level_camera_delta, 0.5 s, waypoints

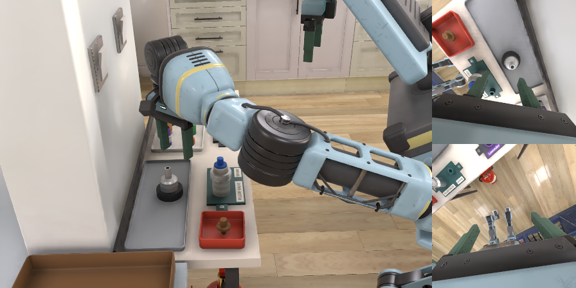R 221 346 1061, 0 100 0, 34 0 94, 110. L -102 491 854, 1 100 0, -77 1 64, 60. Base. Camera 1477, -2 49 87, 100 3 0

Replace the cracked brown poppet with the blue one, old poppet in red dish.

R500500500 L476529500500500501500 B499500500
